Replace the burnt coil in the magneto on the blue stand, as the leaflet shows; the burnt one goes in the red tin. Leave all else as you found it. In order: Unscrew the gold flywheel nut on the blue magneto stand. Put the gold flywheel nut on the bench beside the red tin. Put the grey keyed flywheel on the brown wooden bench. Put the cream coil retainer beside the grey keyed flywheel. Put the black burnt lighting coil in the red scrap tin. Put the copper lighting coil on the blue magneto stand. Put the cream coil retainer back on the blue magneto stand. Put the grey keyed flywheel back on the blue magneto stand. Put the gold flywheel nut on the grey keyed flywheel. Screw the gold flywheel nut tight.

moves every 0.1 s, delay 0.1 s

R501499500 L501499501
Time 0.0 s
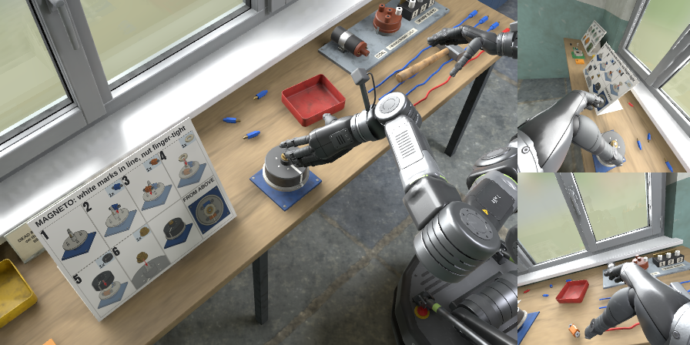C554 R616757525420556479466487593096t515488623i521606624m504606625r487607622l472604602e712795504 L519733442463565566579486559096t515512623i521394624m504394625r487393622l472396602e568687349

R501497500 L501497500
R501491500e498494496 L501491499e498497497
R501484500e498486491 L502483499e495491496
R501477499501500501500e499479489 L502477499501500501500e493485497
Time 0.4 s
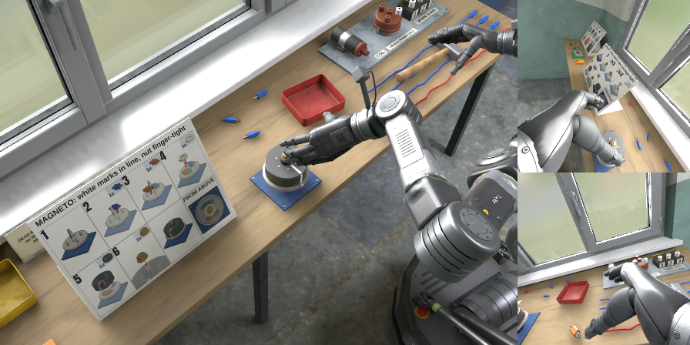C554 R616754525420556479466487593096t515488623i521606624m504606625r487607622l472604602e711794504 L519730442463565566579485559096t515512623i521394624m504394625r487393622l472396602e568686349

R502474499e498476492 L502474500e493484498
R501472501e496475496 L501471500e494483498
R501475501e497476495 L500474501e494483499
R501479501e500477494 L500478502e494484499
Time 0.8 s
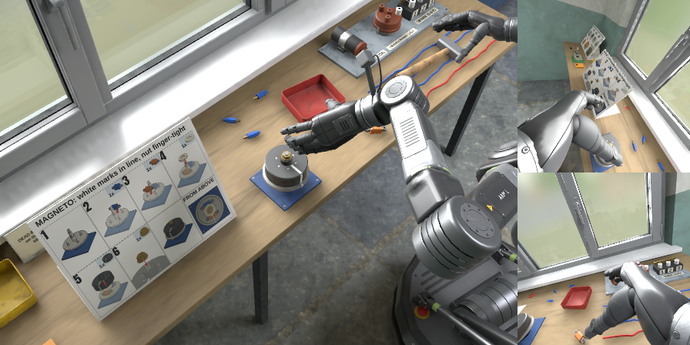C554 R616742525420556479466486593096t515488623i521606624m504606625r487607622l472604602e710784501 L520719441462564566579485559096t515512623i521394624m504394625r487393622l472396602e566680348

R501481501e500478494 L501480501e494485500
R500480501e500478494 L501480501e495485499
R500480501e500478494 L501480501e494484500
R501481501e501478494 L501480501e495483500
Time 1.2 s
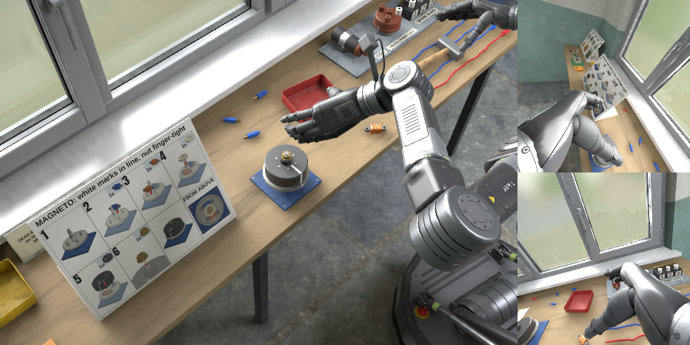C554 R616734524420556479466486593096t515488623i521606624m504606625r487607622l472604602e710775499 L520710441462565566579485559096t515512623i521394624m504394625r487393622l472396602e563673347

R501479501e499478496 L500478502e495483500
R501480501e499478496 L500479502e495484500
R500481502e499479495 L500480501499500500500e496484500
R500482502499500499500e499479495 L501481501e496484501
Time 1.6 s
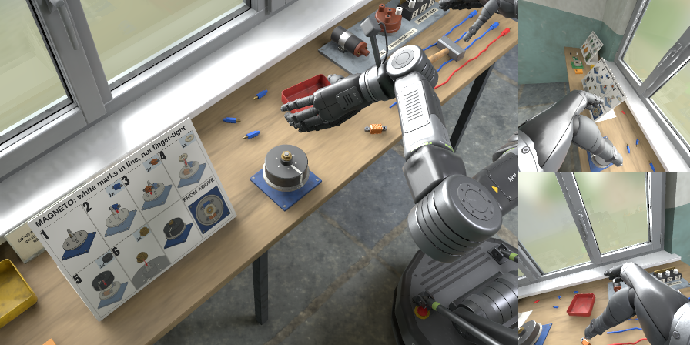C554 R616726525420556479466486593096t515488623i521606624m504606625r487607622l472604602e711765497 L519702441462565566579486559096t515512623i521394624m504394625r487393622l472396602e561666348

R501481501e499479495 L501480502e496483501
R501483501e501480493 L501483502e496483501
R501489501e502485491 L500488502e497486501
hold
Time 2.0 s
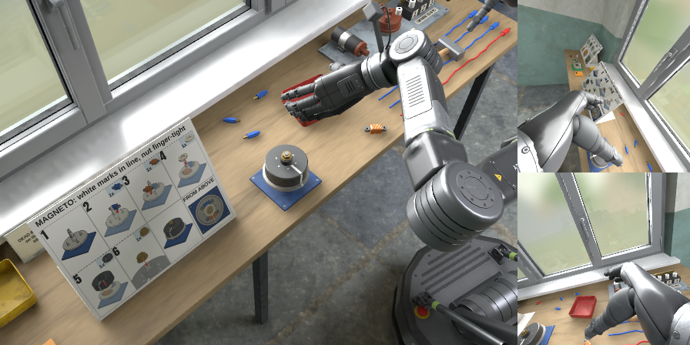C554 R616718525420557479466487593096t515488623i521606624m504606625r487607622l472604602e710756494 L519694442462565566579486559096t515512623i521394624m504394625r487393622l472396602e559659348

R500500501
hold
L501498501500500500500
R501498501
